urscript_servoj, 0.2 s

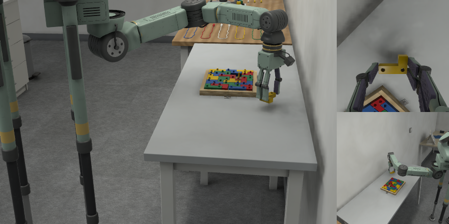R joints -21 101 88 88 80 92 -5, 740 -223 52, 0 0 -100, -89 -46 0, 64. Torso joints 570. Base. Camera 44 -1704 662, 21 90 -39, 97 -23 -2
servoj([-0.3710, 1.7550, 1.5322, 1.5372, 1.3880, 1.6130, -0.0839])
rq_move(119)
set_torso([0.570])
set_base([0.000, 0.000, 0.0000])

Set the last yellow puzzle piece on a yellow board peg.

servoj([-0.4387, 1.7680, 1.4876, 1.5718, 1.3724, 1.6501, 0.1935])
rq_move(130)
